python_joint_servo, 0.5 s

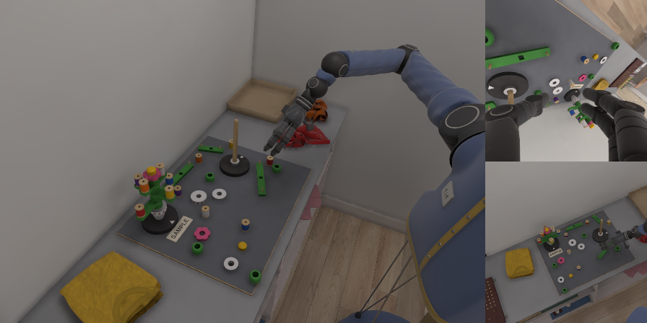R joints 45 85 -37 134 -55 0 48, 632 -340 226, 50 49 -72, -15 86 48, 56, tips 0 -40 177, 15 39 178, -15 38 178. Torso joints 625. Base. Camera 594 651 987, 10 -75 -65, -98 -17 4
arm.servo_j([0.790, 1.485, -0.641, 2.344, -0.956, 0.005, 0.844])
arm.gripper.move(0.056)
arm.move_thumb(0.000, -0.040, 0.177)
arm.move_index(0.015, 0.039, 0.178)
arm.move_middle(-0.015, 0.038, 0.178)
torso.move(0.625)
base.move(0.000, 0.000, 0.000)

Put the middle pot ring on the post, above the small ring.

arm.servo_j([1.121, 1.392, -0.988, 2.350, -0.948, -0.020, 0.871])
arm.gripper.move(0.057)
torso.move(0.622)
